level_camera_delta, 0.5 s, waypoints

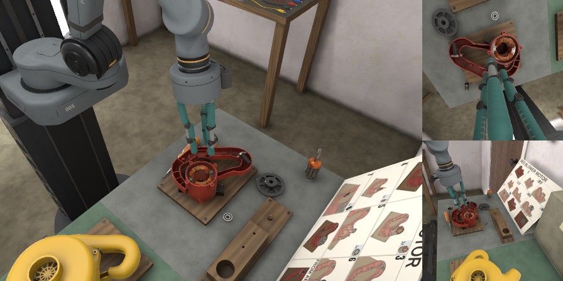R -8 550 497, 9 98 -17, -27 -14 -95, 32. Camera 670, 1 73 68, 100 -2 0

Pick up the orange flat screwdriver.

R474519572476440550502
